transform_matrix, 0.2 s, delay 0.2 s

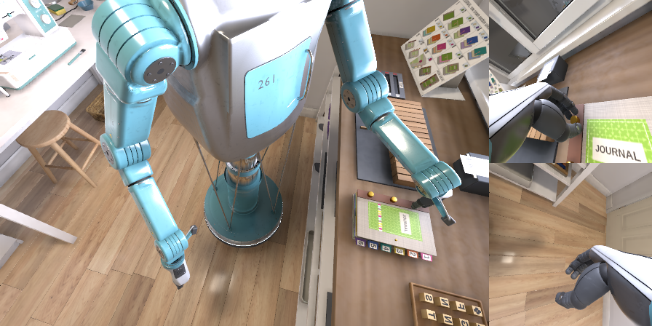R 144 -444 619, -51 -21 -84, 86 -24 -46, 40, tips 15 19 125, 21 74 125, 4 75 126. L 553 237 810, 0 -2 -100, -35 -94 1, 17, tips 15 -31 124, 24 -63 125, 7 -63 125. Base. Camera 396 -347 1464, -41 37 -84, 67 74 0
right matrix: 0.103 0.856 -0.507 0.144 0.950 -0.236 -0.205 -0.444 -0.295 -0.460 -0.837 0.619; gripper: 0.040; thumb: 0.015 0.019 0.125; index: 0.021 0.074 0.125; middle: 0.004 0.075 0.126
left matrix: 0.936 -0.352 0.002 0.553 -0.352 -0.936 -0.015 0.237 0.008 0.013 -1.000 0.810; gripper: 0.017; thumb: 0.015 -0.031 0.124; index: 0.024 -0.063 0.125; middle: 0.007 -0.063 0.125
base: 0.000 0.000 0.000

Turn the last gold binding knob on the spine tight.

right gripper: 0.041; index: 0.021 0.074 0.126
left matrix: 0.975 -0.221 0.004 0.552 -0.221 -0.975 0.001 0.237 0.004 -0.002 -1.000 0.812; gripper: 0.018; thumb: 0.015 -0.031 0.125; index: 0.024 -0.062 0.125
